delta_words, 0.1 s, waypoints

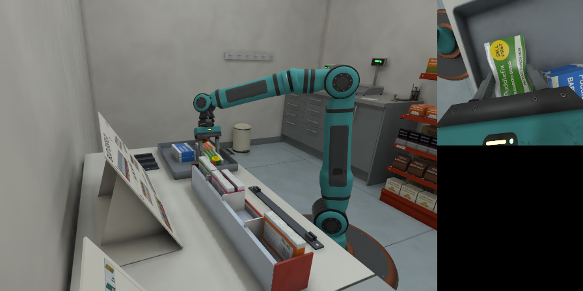R -25 421 1095, 13 94 -32, -93 0 -37, 64. Base. Camera 455, 1 33 94, 100 -3 0

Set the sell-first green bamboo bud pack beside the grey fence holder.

R up 26 away 1 tipaway 0 close 1 B500501500
